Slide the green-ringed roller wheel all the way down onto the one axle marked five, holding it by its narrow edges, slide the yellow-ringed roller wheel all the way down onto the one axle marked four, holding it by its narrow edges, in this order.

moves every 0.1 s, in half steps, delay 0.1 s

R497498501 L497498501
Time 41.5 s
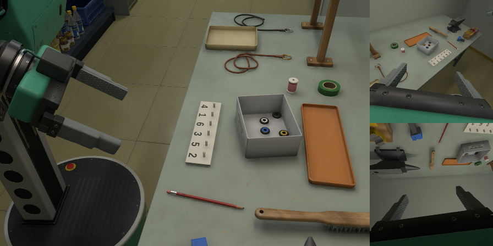C540 R473573346582558503494504600110e359600322 L483575512543551426413503451110e415576628

hold
R500500500
R504504502500498500500e506504501
R507508503502498501500e513508501
R511510505502496501500e517510501
R513514505501494503500e519512502
R517516507503494503500e525514502
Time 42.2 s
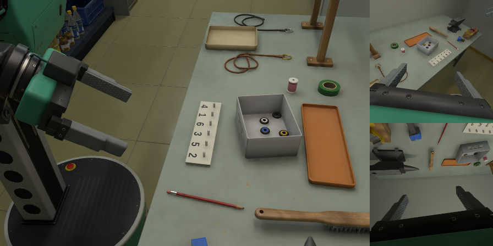C540 R475575347581558505491503600110e362602322 L483575512543551426413503451110e415576628

R521520511503494503500e530516502
R526524515503492503500e533518503
R529526519502490505500e538518503
R533526520502488505500e544518504
R537528526500486504500e548522505
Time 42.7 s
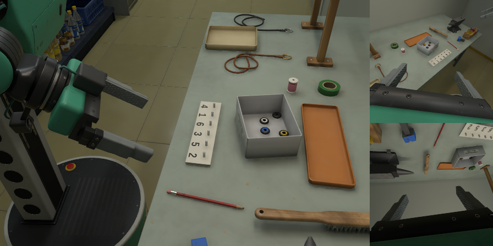C540 R483582351577562514483500598110e372607323 L483575512543551426413503451110e415576628

R539530530499486506500e552518505
R542530535498484506500e557514505
R544530540498482506500e560514506
R545530547497480507500e565512506
R546528550495480507500e569506507
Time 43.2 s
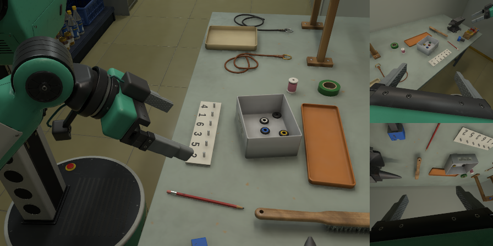C540 R495591360570567524468500595110e387611324 L483575512543551426413503451110e415576628

R547526553493478506500e569502506
R546526556489476506500e573498507
R545524558487476505500e573494507
R543522557487478505500e572488509
R541522557484478506500e572484509
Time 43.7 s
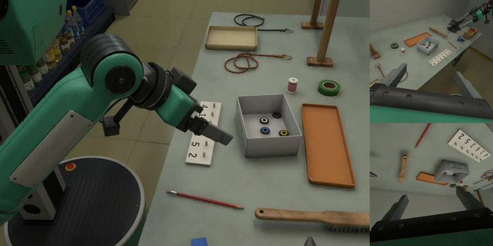C540 R509599375560574530449506586110e406610325 L484575512543551426413503451110e415576628

R537520555482476506500e572478509
R535518550481476505500e570476510
R532516546480478507500e568470509
R530516541478480506500e564464508
R528514536477480503500e560462508
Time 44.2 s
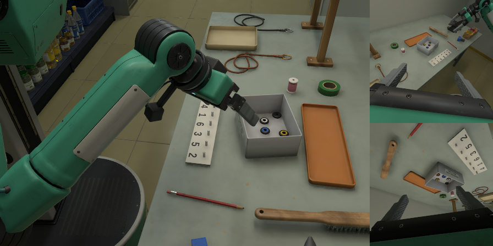C540 R519605388549583527432517571110e424602327 L484575512543551426413503451110e415576628

R527512529477482503500e555462508
R523510523477484503500e551460508
R522510516477484503500e548458510
R520508509477486503500e543458507
R518504503477488503500e540458508
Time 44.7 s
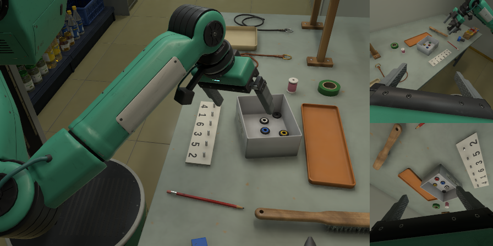C540 R526609393542589515421528555110e437592329 L484575512543551426413503451110e415576628

R517502501477490503500e534458506
R514502497480492502500e528464505
R511502494482492501500e524468506
R509500493484494502500e518472503
R510498491487496501500e517474505
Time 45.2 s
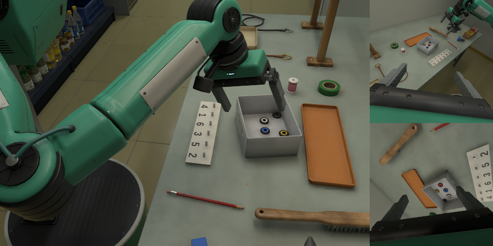C540 R530610393539592503417534543110e444582330 L484575512543551426413503451110e415576628

R508498492488496502500e517480507
R505498493491496501500e513484505
R502498496494498499500e509488504
R500498496
hold
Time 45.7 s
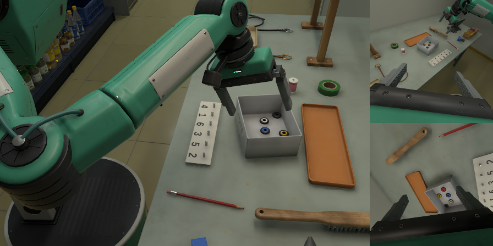C540 R532610391538592496415537538110e446578330 L484575512543551426413503451110e415576628

R498498499500500500500
hold
hold
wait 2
R496496498
hold
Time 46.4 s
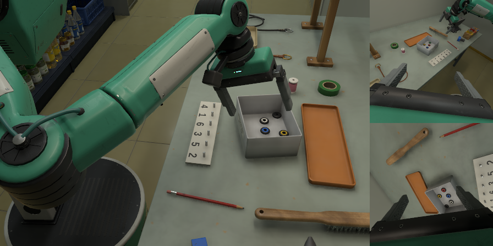C540 R532610391538592496415537538110e446578330 L484575512543551426413503451110e415576628

R496496498
hold
hold
hold
R509510510497494507485
R522522520496486516460
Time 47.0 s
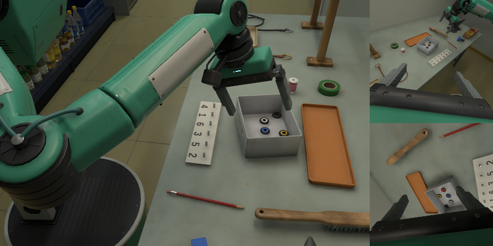C540 R532610392537593496414535536106e447578332 L483575512543551426413503451110e415576628

R537538535494476524460
R547552544494468530460
R550558545495466533469
R546556541497468532500
R535550535499472528500
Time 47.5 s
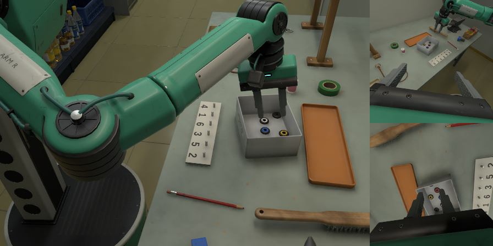C540 R545624402511599499401511510035e464580349 L484575512543551426413503451110e415576628

R526540526500476522500
R517528516500484511500
R509518508500492504500
R503508503
R500500500500500500500
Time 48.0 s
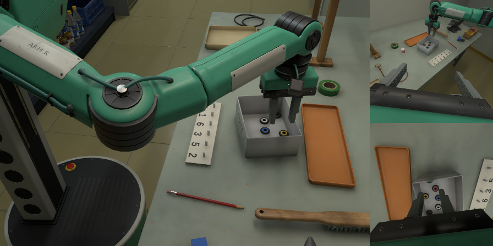C540 R550632407500600500400500497035e470581359 L484575512543551426413503451110e414576629

hold
hold
R502518494
R507540490
R506562492
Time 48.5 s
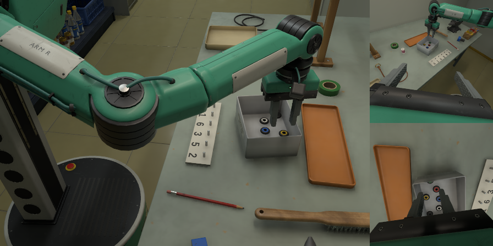C540 R551636406500600500400500497035e470582360 L483575512543551426413503451110e414576628

R502572494
R497570497
R496554498
R498536499
R498524499
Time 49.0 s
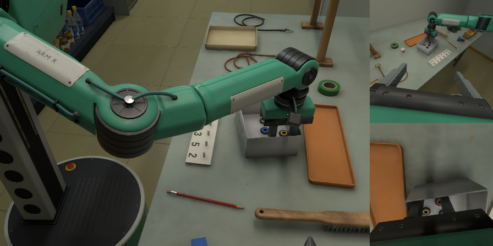C540 R551652405500600500400500498035e469589362 L484575512543551426413503451110e415576628

hold
R498502499
hold
hold
R498498499500500500481
hold
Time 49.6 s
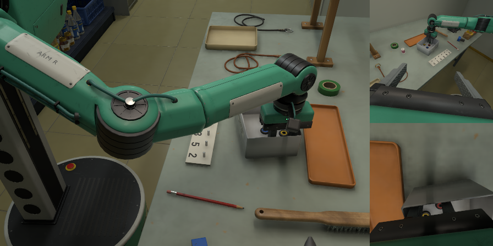C540 R551654405500600500400500498025e469590363 L484575512543551426413503451110e415576628

hold
hold
R498494499
R497476501
R493452501
R476426505500498500500
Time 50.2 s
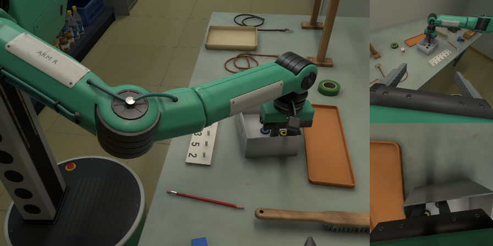C540 R551651406500600500400500497024e469588362 L484575512543551426413503451110e415576628

R455412509500494500500
R424426511500478500500
R395454512501460503500
R380480512501450503500
R375498512501448503500
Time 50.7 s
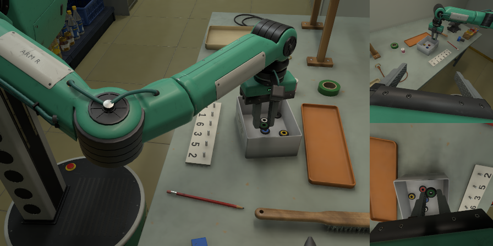C540 R530633409501600500404501472024e461583347 L483575512543551426413503451110e414576629

R380516512500450504500
R391530510500454504500
R418544509501460503500
R446550505501468503500
R471544501499480502500
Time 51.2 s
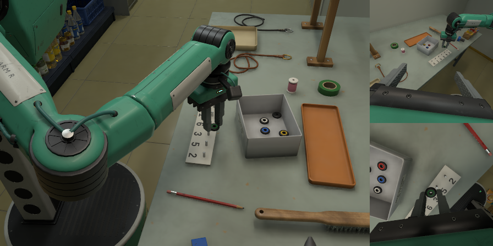C540 R507640412500600500420500440024e451587338 L483575512543551426413503451110e415576628

R489532500500488500500
R496516500
hold
hold
hold
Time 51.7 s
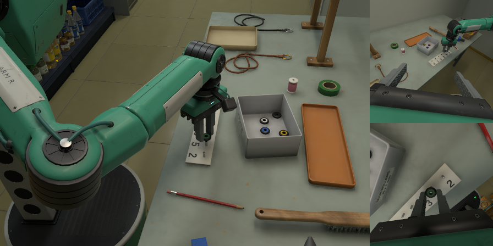C540 R504646412500600500425500434024e450588338 L483575512543551426413503451110e415576628

R499500497
R499502497
R497504497
R497508497
R498508499
R498508499
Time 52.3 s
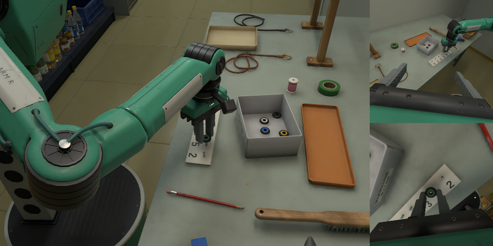C540 R504648412500600500425500434024e450589338 L484575512543551426413503451110e415576628

R498506499
R498508499
R498510499
R498512499
R498510499
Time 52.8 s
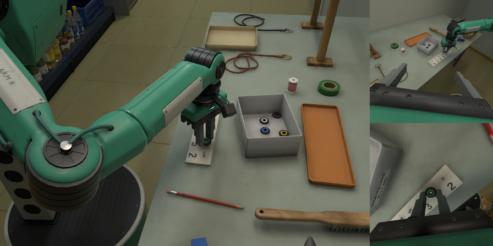C540 R504650412500600500425500434024e450590338 L484575512543551426413503451110e415576628

R497510501
R498506499
R498502499
hold
hold
R498500499500500500510
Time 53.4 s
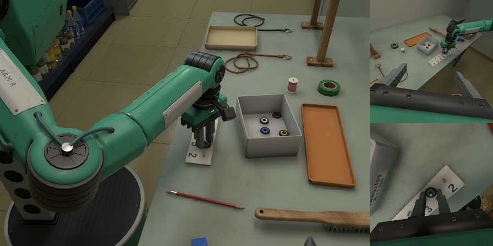C540 R504652412500600500425500434024e450590338 L483575512543551426413503451110e415576628

hold
hold
hold
R498486499
R498468499
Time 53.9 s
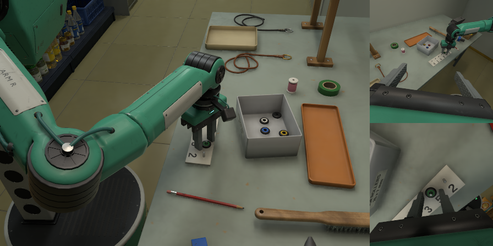C540 R504652412500600500425500434034e450590338 L484575512543551426413503451110e415576628

R508448501501492487500
R521434502501478468500
R543432505497468455500
R571436511494462454500
R597452517490456463500
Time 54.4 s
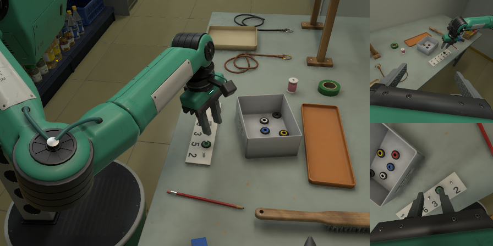C540 R514636413528596501443517419034e449584335 L483575512543551426413503451110e415576628

R611472519486452477500 L500500500
R614490518483452493500
R612498517482454506500
R600500514484456522500
R580500512487462536500
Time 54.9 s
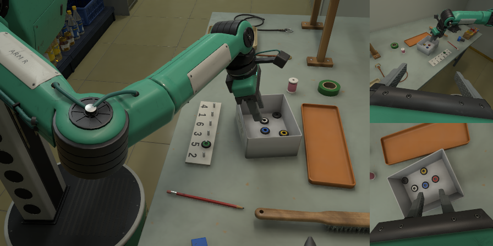C540 R544633417530595502484507402034e464579349 L484575512543551426413503451110e415576628

R559500510490470539500
R540500508493478536500
R526498505495486528500
R516496503497492516500
R509496499499496508500
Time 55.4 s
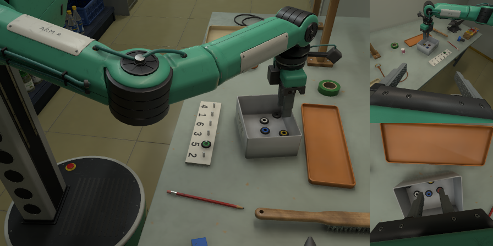C540 R555634420501600500503500400034e477574368 L484575512543551426413503451110e414576628

hold
hold
hold
R498500499
R498502499
R500518500500502500500
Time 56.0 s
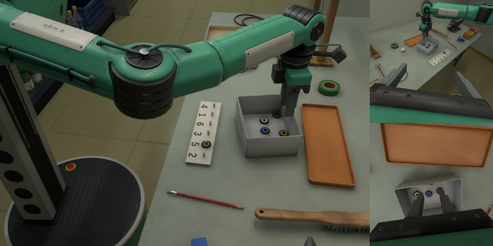C540 R555634420500600500503500400034e477574370 L484575512543551426413503451110e414576628

R501538498
R500556500500502500500
R500566500
R498562499
R497550497501500498500
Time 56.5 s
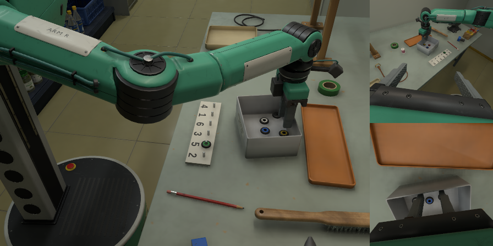C540 R556648420500600499501499400034e477581373 L484575512543551426413503451110e415576628

R497534497
R498520499
R498508499
R498502499
hold
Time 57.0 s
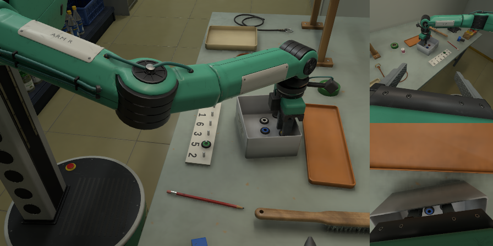C540 R556654420500600500501500400034e477583374 L484575512543551426413503451110e415576628

hold
R497498497
R498498495500500500481
hold
hold
hold
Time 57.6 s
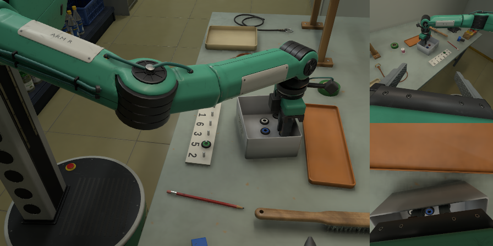C540 R556654419500600500501500400024e477583374 L484575512543551426413503451110e414576628

R496494498
R496474498
R491448501
R473422512e495476476
R452410527e495476472
